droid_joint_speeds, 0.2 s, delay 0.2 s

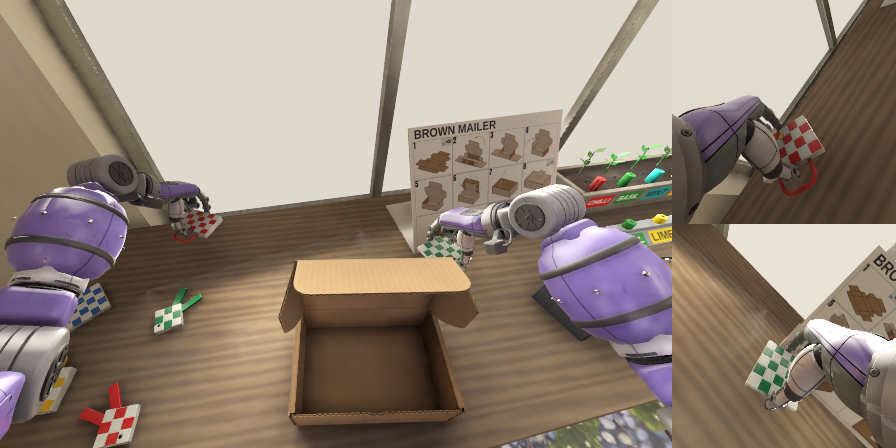R joints 47 42 -18 102 51 -72 -5, 532 -243 77, 0 0 -100, 88 47 0, 53, tips 15 0 125, 15 93 126, 6 45 63, -10 42 56. L joints 64 33 -12 67 47 -70 -22, 634 338 75, 0 0 -100, -95 32 0, 41, tips 15 -9 124, 15 -85 125, 6 -45 63, -10 -43 56. Torso joints 444. Base. Head -1 45. Camera 165 0 530, 71 -1 -71, -1 -100 0

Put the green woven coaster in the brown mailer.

[0.04, -0.03, -0.03, -0.06, -0.01, 0.00, -0.02, 0.60, 0.000, 0.000, 0.000, 0.000, 0.000, 0.000, 0.000, 0.000, 0.000, 0.000, 0.000, 0.000, 0.05, -0.03, -0.02, -0.11, 0.00, 0.03, -0.05, 0.73, 0.000, 0.000, 0.000, 0.000, 0.000, 0.000, 0.000, 0.000, 0.000, 0.000, 0.000, 0.000, 0.000, -0.218, -0.070, 0.03, 0.00, 0.00]
